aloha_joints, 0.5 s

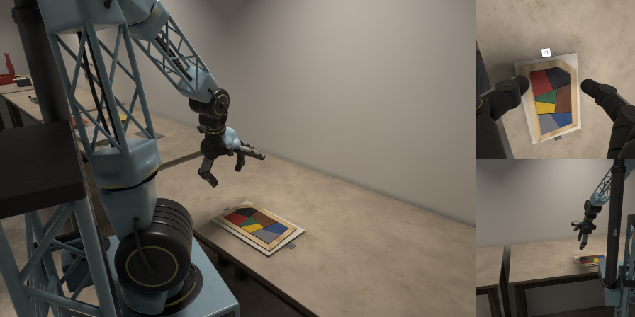R joints 23 -10 66 141 24 24 18, 366 332 165, 25 24 -94, 96 9 28, 70, tips 0 -48 174, 30 124 157, 0 46 177, -30 124 157. Torso joints 443. Base. Camera -39 -551 641, 42 82 -40, 88 -47 -3
[0.402, -0.181, 1.156, 2.462, 0.413, 0.425, 0.306, 0.46, 0.000, -0.048, 0.174, 0.030, 0.124, 0.157, 0.000, 0.046, 0.177, -0.030, 0.124, 0.157, 0.443, 0.000, 0.000, 0.000]

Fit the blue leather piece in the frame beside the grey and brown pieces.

done
